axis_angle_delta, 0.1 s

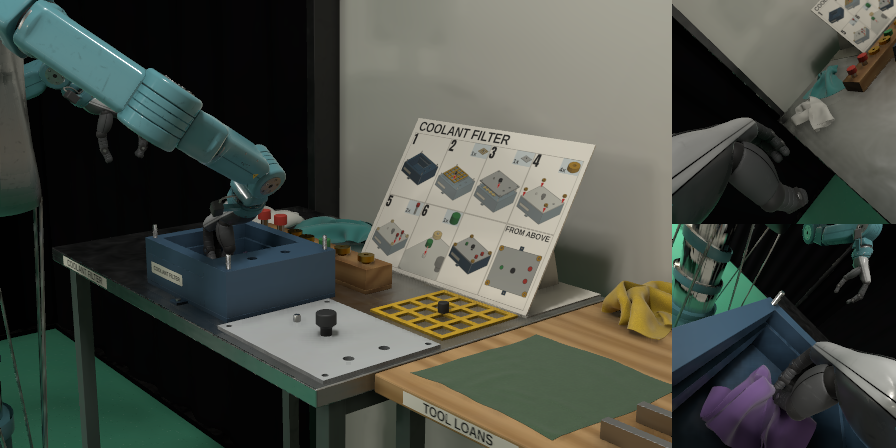R 399 -254 24, 1 2 -100, 1 100 2, 0, tips 17 45 121, 21 54 123, 4 58 124. L 437 199 167, 8 -2 -100, -98 18 -9, 51, tips 15 -14 125, 21 -80 125, 4 -81 125. Base. Camera -448 -1663 511, 60 76 -24, 79 -62 0

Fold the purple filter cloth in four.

right position: -0.1 -0.1 0.1; rotation: -0.71 0.09 -0.69 0.1; thumb: 0.0 0.7 -0.3; index: -0.1 -0.7 -0.2; middle: 0.0 -0.5 -0.2
left position: 0.0 0.0 0.0; gripper: 5.2; thumb: 0.0 0.0 0.0; index: 0.0 0.0 0.0; middle: 0.0 0.0 0.0
base: 0.0 0.0 0.0
